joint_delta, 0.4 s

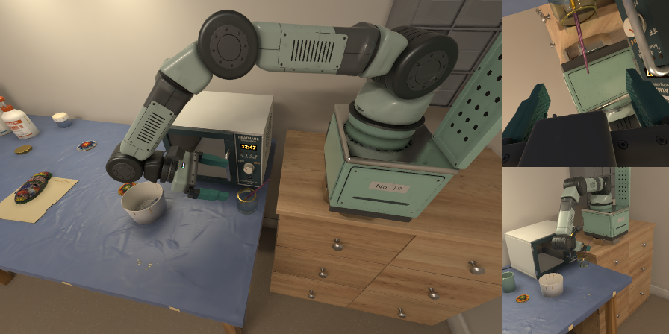R joints -17 77 7 61 -5 108 18, 377 119 159, -85 -32 -41, 26 -94 21, 94. Camera 224 492 556, 15 -73 -67, -98 -19 -1

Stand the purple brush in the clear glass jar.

done
